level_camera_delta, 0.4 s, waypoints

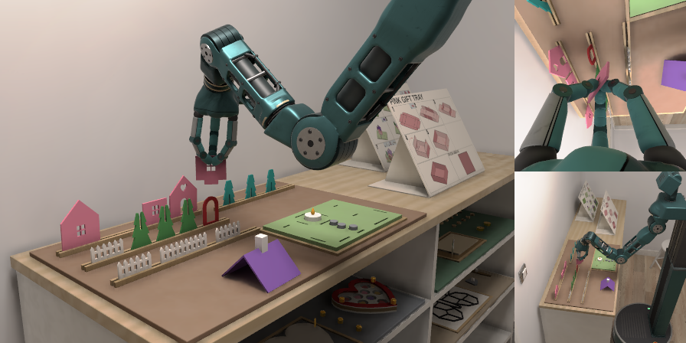R -96 217 1044, -11 99 5, 6 5 -100, 1, tips 0 -12 152, 6 3 152, -6 4 150. Base. Camera 1193, 0 23 97, 100 1 0

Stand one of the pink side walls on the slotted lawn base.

R606513512500551500502t501517490i485487488m515490490 B500500500
